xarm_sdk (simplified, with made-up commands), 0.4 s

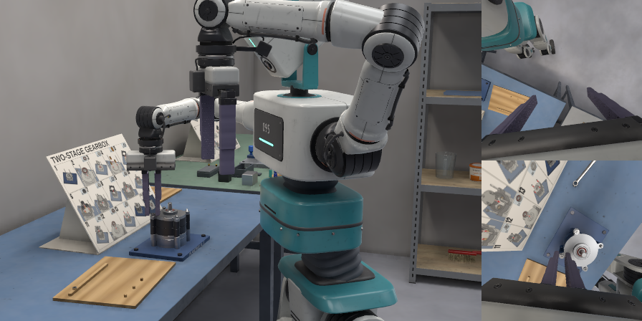R 365 -335 964, 0 0 -100, -97 23 0, 16. L 337 284 1225, 0 0 -100, 0 100 0, 128. Base. Camera 610 1371 1450, -27 -94 -20, -96 28 0
right.set_servo_cartesian([364.8, -335.4, 963.6, 179.9, 0.0, -103.0])
right.set_gripper_position(107)
left.set_servo_cartesian([336.8, 284.4, 1225.0, -180.0, 0.0, -180.0])
left.set_gripper_position(850)
base.move(0.0, 0.0, 0.0)

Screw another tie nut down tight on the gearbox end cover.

right.set_servo_cartesian([365.1, -335.7, 963.4, 179.9, 0.1, -53.3])
left.set_servo_cartesian([336.7, 284.3, 1225.1, -180.0, 0.0, -180.0])
base.move(0.0, 0.1, 0.0)
